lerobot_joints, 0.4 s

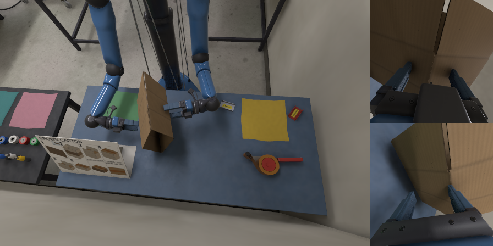R joints 20 19 74 70 -105 -2, 542 -170 136, 9 93 -34, 3 34 94, 78. L joints 4 12 91 90 -90 13, 527 27 252, 9 -100 -1, 0 -1 100, 94. Torso joints 701. Base. Camera 894 133 1067, -35 -3 -94, 7 100 -6
{"right_j1.pos": 20.3, "right_j2.pos": 18.5, "right_j3.pos": 74.5, "right_j4.pos": 70.0, "right_j5.pos": -104.6, "right_j6.pos": -2.4, "right_grip.pos": 83, "left_j1.pos": 4.5, "left_j2.pos": 11.8, "left_j3.pos": 91.3, "left_j4.pos": 89.5, "left_j5.pos": -89.6, "left_j6.pos": 13.0, "left_grip.pos": 100, "t1.pos": 701.5, "forward.pos": 0.0, "left.pos": 0.0, "turn_left.pos": 0.0}

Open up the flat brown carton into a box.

{"right_j1.pos": 20.2, "right_j2.pos": 18.6, "right_j3.pos": 74.4, "right_j4.pos": 70.0, "right_j5.pos": -104.6, "right_j6.pos": -2.4, "right_grip.pos": 84, "left_j1.pos": 4.4, "left_j2.pos": 11.9, "left_j3.pos": 91.5, "left_j4.pos": 89.2, "left_j5.pos": -89.5, "left_j6.pos": 13.3, "left_grip.pos": 100, "t1.pos": 701.5, "forward.pos": -0.1, "left.pos": -0.1, "turn_left.pos": 0.0}
